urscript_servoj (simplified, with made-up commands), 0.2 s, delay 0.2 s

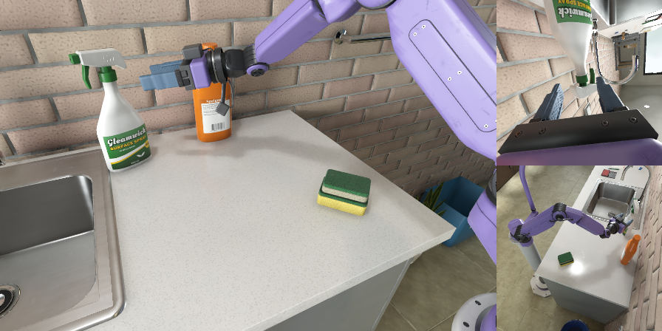R joints 34 -51 47 81 111 51 -132, 642 253 1114, 42 89 -17, -90 43 0, 60. Camera 25 329 1305, 74 -36 -57, -43 -90 2
servoj([0.5907, -0.8908, 0.8281, 1.4113, 1.9385, 0.8872, -2.3060])
rq_move(92)

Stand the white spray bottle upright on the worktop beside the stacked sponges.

servoj([0.5627, -0.8794, 0.8520, 1.3747, 1.9407, 0.8724, -2.2960])
